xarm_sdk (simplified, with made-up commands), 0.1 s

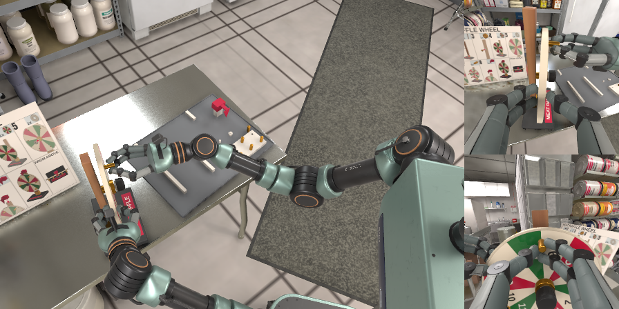R 777 -139 304, 86 52 3, 52 -86 0, 0, tips 0 -11 146, 12 12 148, -12 0 144. L 741 -32 274, 50 -71 -50, -82 -57 0, 12, tips 0 16 145, 12 -14 147, -12 -14 147. Base. Camera 438 333 1127, 6 -58 -81, -98 -20 8
right.set_servo_cartesian([776.9, -138.7, 304.1, -4.9, -88.2, -143.9])
right.set_gripper_position(0)
right.move_thumb(0.0, -10.9, 145.8)
right.move_index(11.5, 11.6, 147.5)
right.move_middle(-11.5, 0.4, 143.7)
left.set_servo_cartesian([741.5, -31.8, 273.8, 179.9, -60.2, -55.0])
left.set_gripper_position(82)
left.move_thumb(0.0, 15.6, 145.4)
left.move_index(11.5, -13.7, 147.0)
left.move_middle(-11.5, -13.7, 147.0)
base.move(0.0, 0.0, 0.0)

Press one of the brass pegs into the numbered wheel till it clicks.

right.set_servo_cartesian([772.7, -141.1, 303.6, -4.5, -88.3, -144.4])
right.set_gripper_position(36)
right.move_thumb(0.0, -14.4, 145.3)
right.move_index(11.5, 14.1, 147.0)
right.move_middle(-11.5, 4.5, 143.7)
left.set_servo_cartesian([741.9, -31.0, 272.7, 179.9, -60.2, -54.9])
left.set_gripper_position(0)
left.move_thumb(0.0, 10.7, 145.4)
left.move_index(11.5, -7.8, 147.0)
left.move_middle(-11.5, -7.9, 147.0)
